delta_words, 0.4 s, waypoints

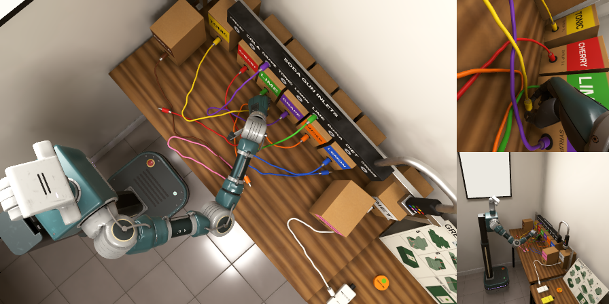R 148 1312 280, 50 86 9, -29 7 95, 13, tips 15 27 125, 16 67 125, 6 44 74, -10 40 66, -21 39 60. Base. Camera 1338, 1 100 9, 100 -1 0

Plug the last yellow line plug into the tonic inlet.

R left 1 down 8 tipnear 1 close 1t501500500i500498500m500500500r500500500l500500500 B500500500
